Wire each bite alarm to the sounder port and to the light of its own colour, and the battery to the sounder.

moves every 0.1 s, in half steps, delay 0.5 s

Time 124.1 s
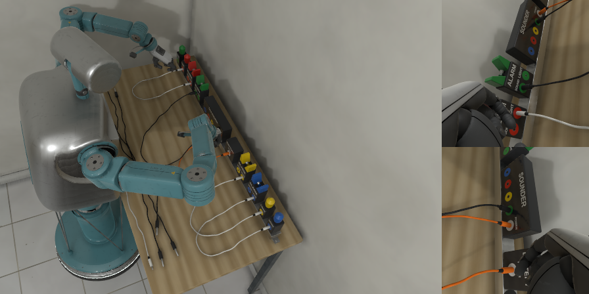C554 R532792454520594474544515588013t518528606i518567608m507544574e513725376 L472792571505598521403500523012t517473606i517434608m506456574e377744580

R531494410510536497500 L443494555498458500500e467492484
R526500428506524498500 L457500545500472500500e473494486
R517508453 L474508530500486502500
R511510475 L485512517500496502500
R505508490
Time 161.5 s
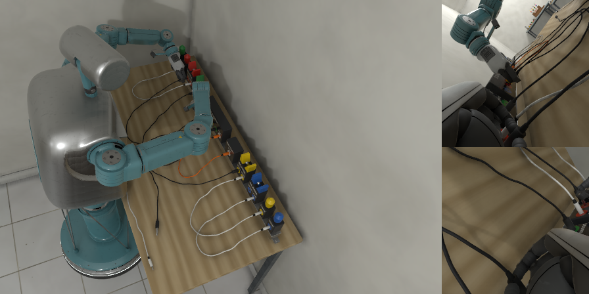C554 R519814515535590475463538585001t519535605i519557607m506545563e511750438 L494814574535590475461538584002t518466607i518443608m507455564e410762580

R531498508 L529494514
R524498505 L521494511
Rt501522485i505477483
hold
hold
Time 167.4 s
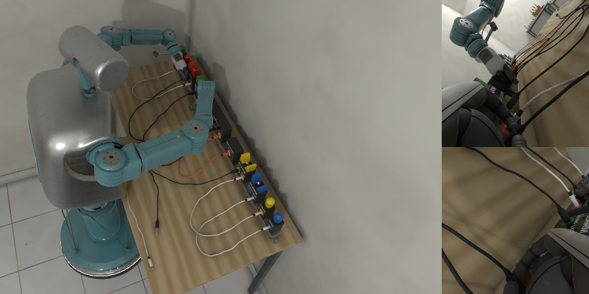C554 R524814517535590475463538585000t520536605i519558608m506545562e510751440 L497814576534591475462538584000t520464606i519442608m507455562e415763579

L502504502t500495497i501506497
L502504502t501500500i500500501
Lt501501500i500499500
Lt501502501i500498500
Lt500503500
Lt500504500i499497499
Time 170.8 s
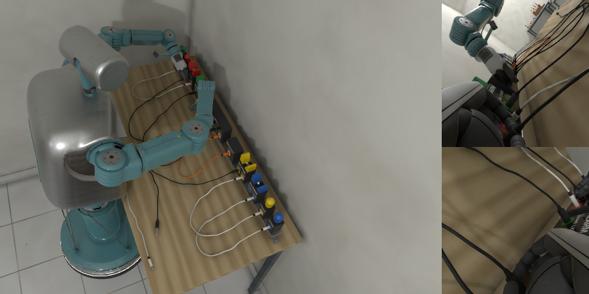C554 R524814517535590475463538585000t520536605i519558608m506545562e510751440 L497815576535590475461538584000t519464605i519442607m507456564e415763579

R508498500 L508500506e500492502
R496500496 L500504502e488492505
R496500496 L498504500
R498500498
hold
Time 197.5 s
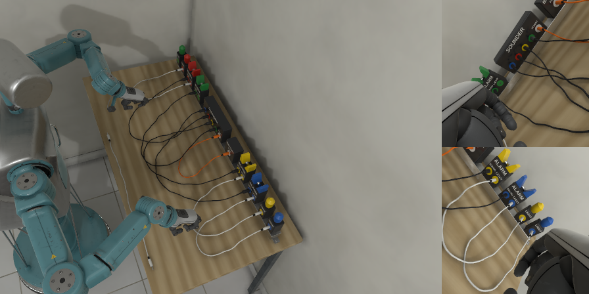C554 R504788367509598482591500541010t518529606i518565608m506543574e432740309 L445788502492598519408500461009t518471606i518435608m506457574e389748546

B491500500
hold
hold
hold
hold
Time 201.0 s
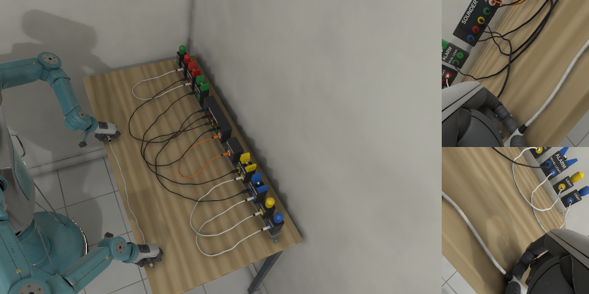C554 R477828354509598482591499542000t518537605i521556607m507543571e412746301 L419828490493598519407501463000t518463605i519444607m506457570e359767532

R500488498 L498488498
R500480500t503509495m500501498 L500480500m500499498
R498474506t503505498i498493496 L500474500500502502500t501494497i501507496
R491462525500498500500t502503499i497495497m500501498 L500466498500504502500t501497499i500505497
R481452547502492500500i498495497m500501499 L498456500500508502500m500499499
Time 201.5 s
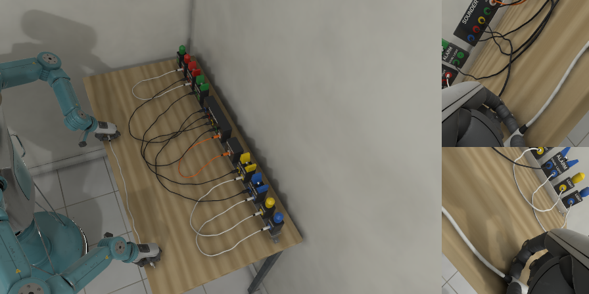C554 R477827355509598481590500543000t517537605i522555607m506543566e412746301 L419828490493598519407501463000t518463605i520444607m506457566e358767532

R468446576504482500500 L489446515500516502500e480458527
R458448599508474500500i501496497 L480444531498526504500t500496498
R453454613510468499500 L473448548498532506500
R451458617510464497500e536492526 L469454556498534508500
R449464617510462499500 L467460560498536508500
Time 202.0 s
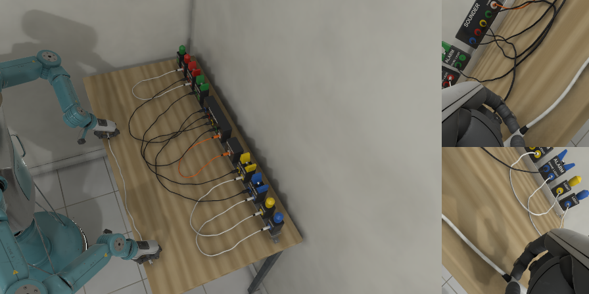C554 R477823355509598481590500543000t518537605i521556608m506544564e411745301 L419823490492598519407499464000t518463605i520444608m506456563e359765533

R449466617512460499500 L468464562498538506500t500494497i501506496
R447470617512458499500 L466470562498540506500t501493497i502507496
R445472615512458499500 L466472564498542508500t501492496i502509495
R443474616514458499500 L466474566500542508500t501491495i502510493
R443476616514456499500e548494569 L468476566500542508500t501489495i501511493
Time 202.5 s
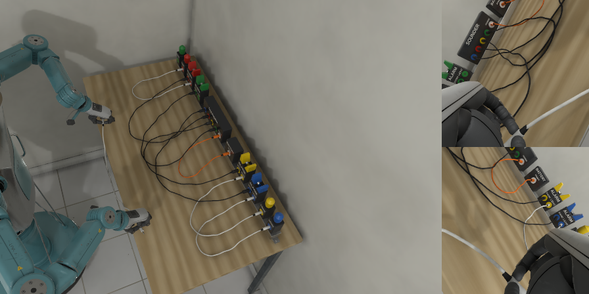C554 R466809382513599490577496563000t519536606i519556607m506545563e417744305 L413809499493598521401495487000t518464606i519445607m506455563e346753543

R443476616514456499500i501494497 L466478564498542508500
R443478616512456499500 L466478566498542508500t501488494i501512492
R441480614512458499500 L466480566498544508500t502489495
R439480614514458499500e534496594 L468480566500544508500
R439480614514458499500t500506498e528492601 L468482564500542508500
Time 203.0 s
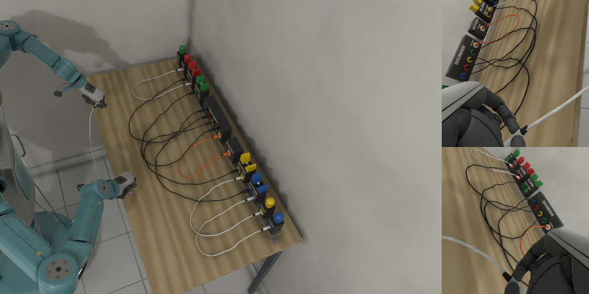C554 R452801414515599506549487586000t519536606i519556607m506545563e429744318 L404800516494597522403489523000t518464606i520445607m506455563e322745548

R439482616512460497500t501507497i502493496e524490603 L468482564498540508500
R441484616512460497500t501508496i502491495e515488613 L468484566498538506500
R443482618512462499500t501510496i502490494e507480614 L468484568500538506500
R445482617512464499500t501511495i501489493e495474620 L466486568500536506500
R447486617510468499500t501511494i500488492e485470619 L468488568500534506500t502490495
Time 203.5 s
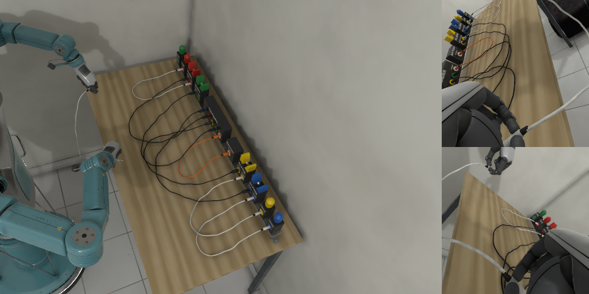C554 R436795445511597522512477597000t519536606i519555607m506545563e440743340 L396795533496597523420483558000t517463606i519445608m506455563e309742548

R455488613510472499500 L472488566500528506500t502492497i502510494
R462490600508478500500i500488492 L477492557500522506500
R474494576t502511495 L487496545t501491496i501511493
R483498551 L494498530t501490495
R492500533t502510495i502489492 L497500518t501494498i498507495
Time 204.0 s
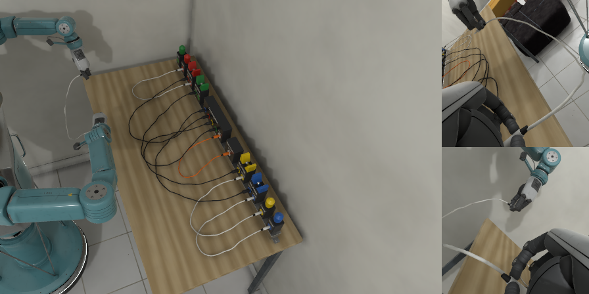C554 R420790477502594534477467592000t518537606i522555608m506545563e443738370 L387790551499597522446481582000t518463606i519445608m506455563e308741548

R499502520t502506497i502492495 L501500512502500500500t501496498i501506496
R503502510t501503499i501494496
hold
L500500500
Rt501505498
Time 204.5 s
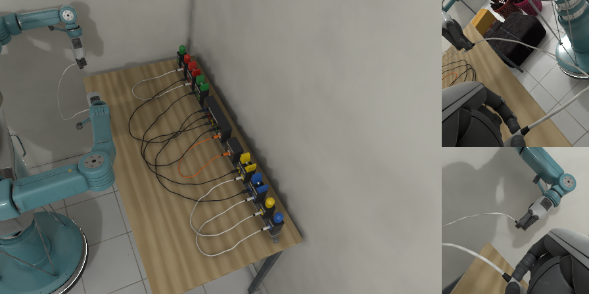C554 R411788499496592538463463585000t518537606i519555608m506545563e438739393 L382788564499598522460480589000t518463606i520445608m506455563e312741548

hold
hold
R502500500 L500502500
hold
R502500500
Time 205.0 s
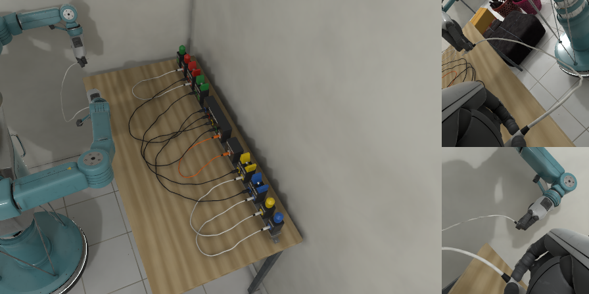C554 R410788503496592539463463585000t519536606i519555608m506545563e436740396 L382788566499597523460479589000t518464606i519445608m506455563e313741548

L502500500
hold
hold
hold
hold
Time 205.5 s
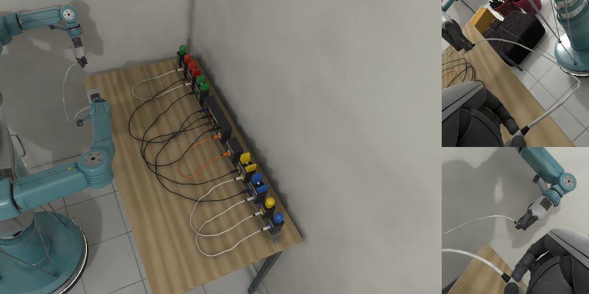C554 R410788503496592539463463585000t519536606i519555608m506545563e436740395 L382789566499597523460479589000t518464606i519445608m506455563e313741548

hold
hold
hold
hold
B501500500
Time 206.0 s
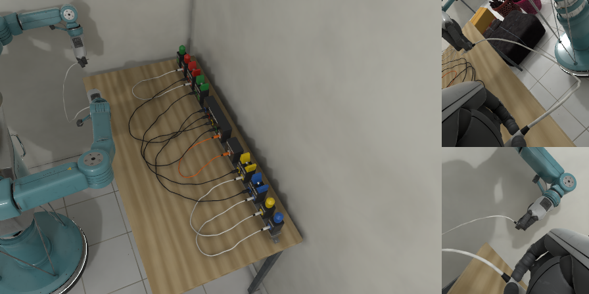C554 R411788503496592539463463585000t519536606i519555608m506545563e437740395 L382789566499597523460479589000t518464606i519445608m506455563e313741548

B506500500
R500500502500498500500 L500500500 B515500500
B525500500
R504502502 B535500499
B544500499
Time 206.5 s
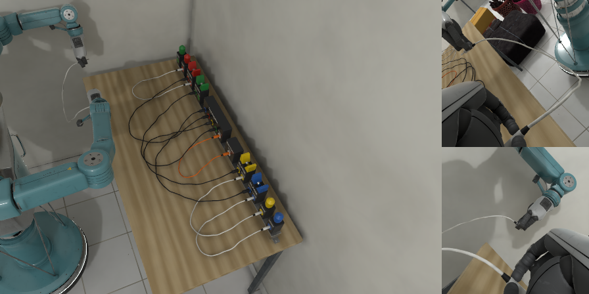C554 R411788503496592539463463585000t519536606i519555608m506545563e437740395 L382789566499597523460479589000t518464606i519445608m506455563e313741548

B552500499
Rt500505498 B558500499
B562500499
B565500499
B567500499
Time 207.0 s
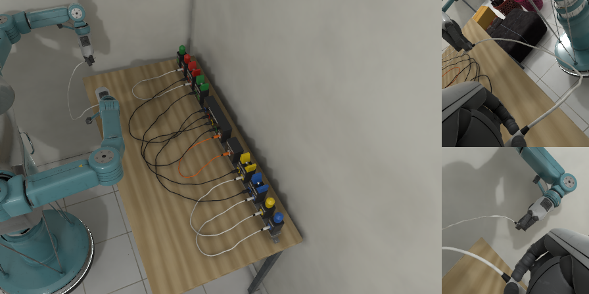C554 R420788507496592539462463585000t519536606i519555607m506545563e446741400 L391788570500597523460479589000t518464606i519445608m506455563e323741552

B567500499
B564500499
B560500499
B555501499
B548501499
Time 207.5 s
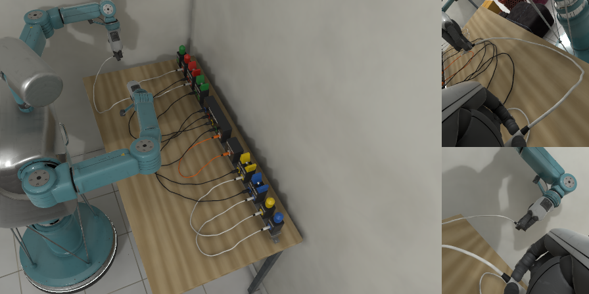C554 R450788520496592539463463585000t519536606i519555608m506545563e475741412 L422788583500597523460479589000t518464606i519445608m506455563e353741565

B540500499
B532500499
B522500500
Lt500496499i502506495 B511500500
hold
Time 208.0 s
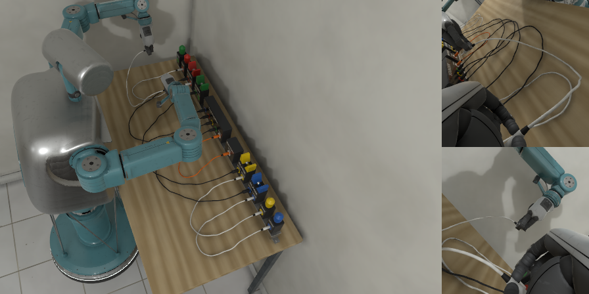C554 R482788533496592539463463585000t519536606i519555608m506545563e507741426 L454789596500597523461479589000t518464606i519445608m506455563e385741579

hold
hold
hold
hold
hold
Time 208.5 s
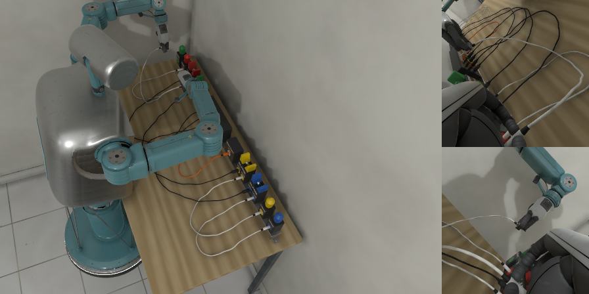C554 R497789540496592538463463585000t519536606i519555608m506545563e521741432 L469789603499597523461479590000t518464606i519445608m506455563e399741586

R504520504500498500500 L506520504
R510546507 L512544507
R519572513502494498500 L521570511
R525584517504492496500 L527584512500498500500
R527586518502494498500t499505498 L527586512
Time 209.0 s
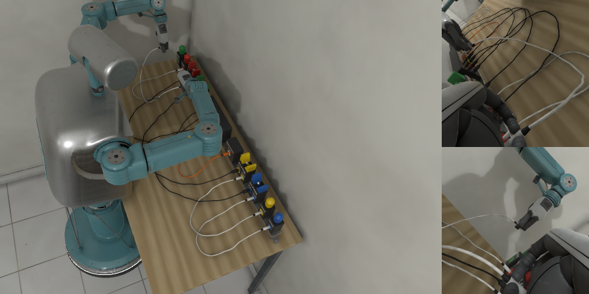C554 R496788539497592539463463585000t519536606i519555608m506545563e521741431 L468789602500597523461479590000t518465607i520445607m506455563e399741586

R525576517502496498500t499507498i501492495 L525576513t500493497i500507495
R521558511t500508497i502491494 L521556511t500492496i500508494
R514538507500498498500t501509496i502490493 L516536507t501490496i501509494
R508518504t501508496i501491493 L508516504t501492497i502508495
Rt500504498i497494495 L502506500t500495498i501506496
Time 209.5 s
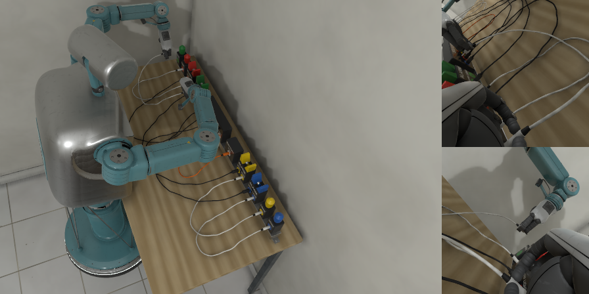C554 R499802542496592539459462583000t519536606i519555608m506545563e518756433 L472802604499597523461479589000t518465607i520445607m506455563e404745586

Rt501504499
Rt501504499
hold
hold
hold
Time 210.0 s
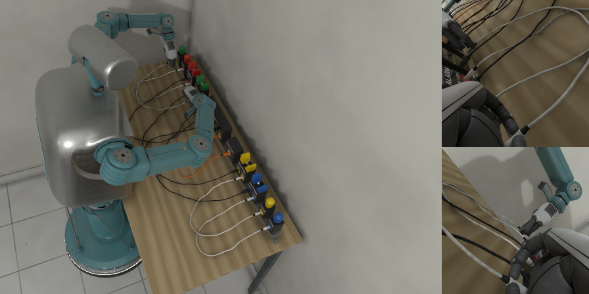C554 R504815545496592539457463582000t518537606i522555608m506545563e512768437 L477815607499597523460479589000t518464606i519445607m506455563e411750585

R498498500 L498498500
hold
R500500500
hold
hold
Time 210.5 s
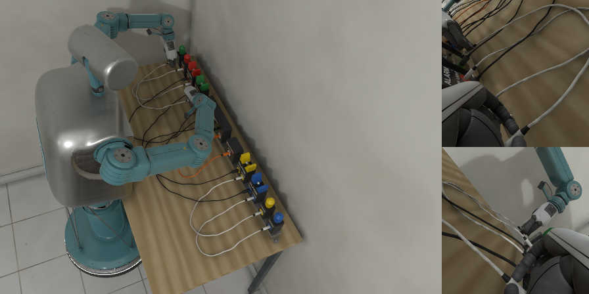C554 R504815545496592540457463582000t518535607i519555607m506545563e512768437 L477815607499597523460479589000t518464607i519445607m506455563e411750585

hold
R504500504502496500500 L504502502498508500500
R508502506502494498500 L508504504496516502500
R510502505502494498500 L510504505496514502500
R508500506t500505497i501494496 L510502503498508502500
R508500504 L510500503
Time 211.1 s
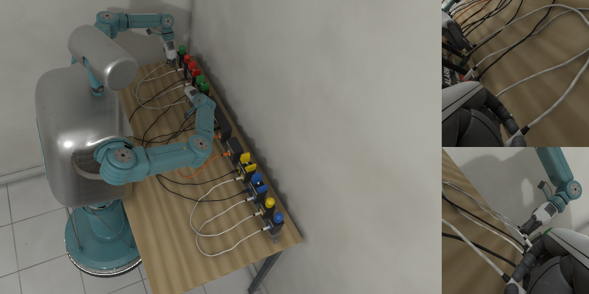C554 R504815545496592540457463582000t518535607i519555607m506545563e512768437 L477815607499597523460479589000t518464607i519445607m506455563e411750585

R510500503 L510500503
R508498502 L508498504
R506494502 L506494504
R508490500 L506492502
R508490500 L508492500t500494497i502508495
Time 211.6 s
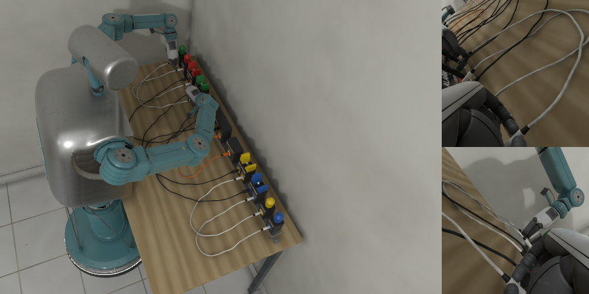C554 R506815546495591541454462580000t518535607i519555607m506545563e510769439 L479815607500598521469480593000t518464607i519445607m506455563e417751584

Rt499507497 L508494500t500493497
R504498500t499508496i502492495 L506496502t499491496i502510494
Rt499510496i502491495 Lt499490495i501511493
R504500500t499511495i502490494 Lt500489495i502512492
Rt499512493i501489493 Lt499488494i501512491
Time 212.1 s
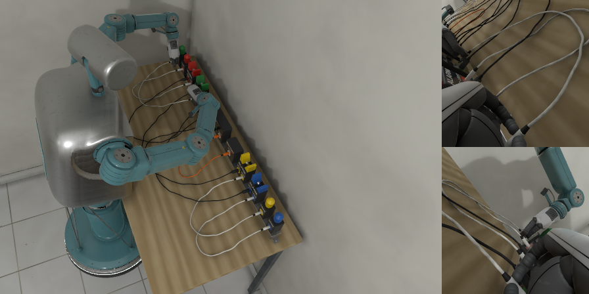C554 R508814546495591541453462580000t519535607i519555607m506545563e510769440 L480814608500598521469480593000t519464607i519445607m506455563e420751584

Rt499513493 Lt500488494
hold
hold
hold
R500498502
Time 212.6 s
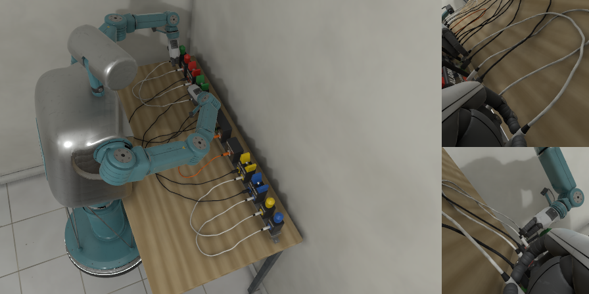C554 R508813546496591541454462580000t519535607i520555607m506545563e510769439 L481814608500598521469480593000t519464607i520445608m506455563e420751584

hold
R502498504
R504498504
R506498504
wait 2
R506498504506504492500e510492493 L506498502503502490500
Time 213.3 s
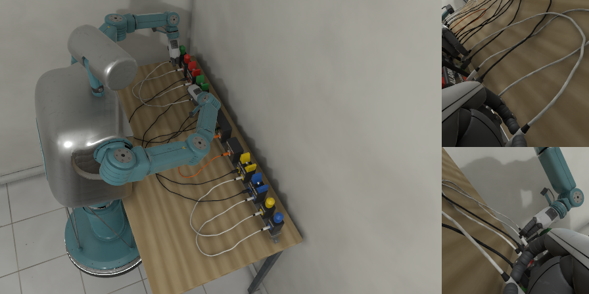C554 R508813546496591541454462580000t519535607i521555607m506545563e510769439 L481814608500598521469480593000t519464607i520445607m506455563e420751583

R508498506509506485500t501519488i502484488 L510498503507504482500t500482489i503517486m500500501
R512498503507506488500t502524484i503480484 L516494505507504480500t501477485i504521482e476492505
R516498503504504492500t501524483 L518494507505504484500
R520498501502502496500t501525482i505479483 L521492509i505522481m500500499
R522500503t500524483 L522494507
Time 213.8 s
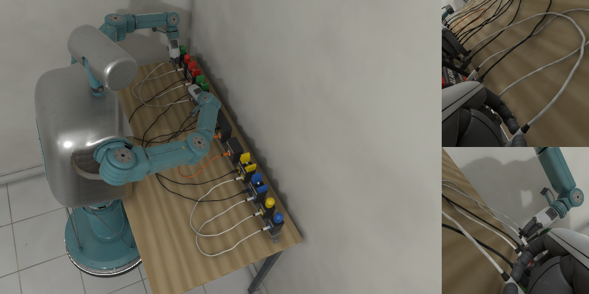C554 R508813546495591541454462580000t519535607i521555607m506545563e510769440 L481814608500598521469480593000t519464607i520445607m506455563e420751583

R526500502 L522494507
R528500502 Lt501477483i505522483
R528498502
hold
hold
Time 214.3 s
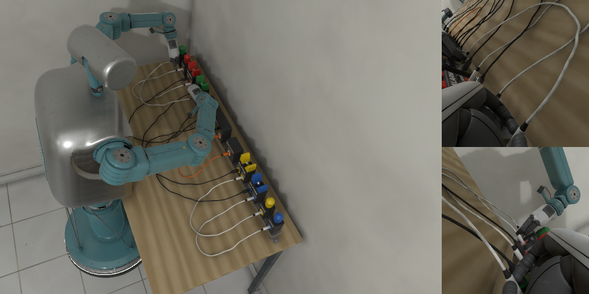C554 R510813547504589545453462580000t521537607i519555607m506545563e512767438 L483814609512596525469480593000t520463606i519445608m506455563e415750584

hold
hold
hold
hold
R520500499 L514494505
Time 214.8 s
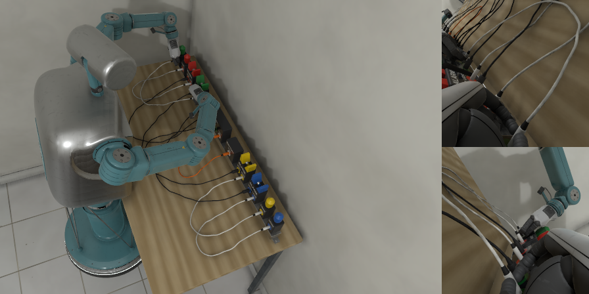C554 R511813547504589545452462579000t524538606i519555608m506545563e511768439 L484814609513596525470480593000t521462607i519445608m506455562e417750584

hold
R524500499 L516492507
R526500500 L518492507
R528500500
R532500500
hold
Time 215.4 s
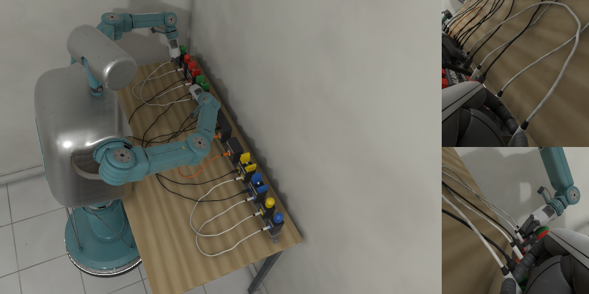C554 R512813547504589545452462579000t524538607i519555608m506545563e511768439 L484814609513596525470480593000t521462606i519444608m506455562e417750584

hold
hold
R514500499t497520485i504480485
R498500500t498514490i503485490
R496500500t499505497i501494497
